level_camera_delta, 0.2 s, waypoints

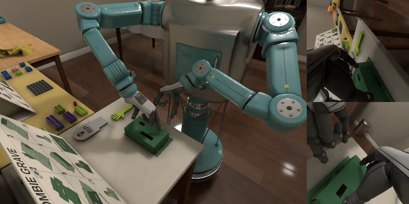R -33 505 504, -2 100 1, 85 2 -53, 72, tips 15 -13 123, 15 106 124, 6 44 75. L 33 497 557, -32 80 -51, 85 0 -53, 44, tips 15 -6 124, 15 -87 125, 6 -44 74. Base. Camera 1337, -1 62 78, 100 1 0

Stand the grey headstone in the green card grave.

R498500500500500500499t500500500i500500500m500500500 L499500501500501500499t500500500i500500500m500500500 B489446553
